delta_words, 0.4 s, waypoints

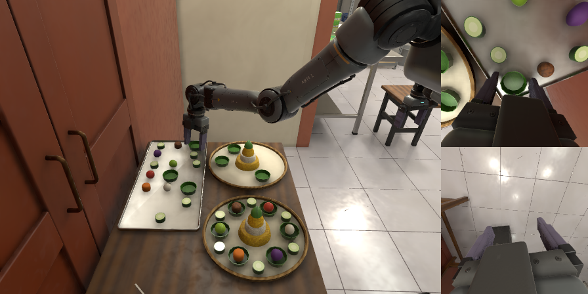R 817 611 1112, 0 100 0, 97 0 24, 94. L -104 633 977, -9 99 -12, -80 0 60, 67. Base. Camera 1462, 0 55 83, 100 0 0

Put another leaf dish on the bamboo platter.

R right 0 L right 0 tipaway 0 close 16 B500500500
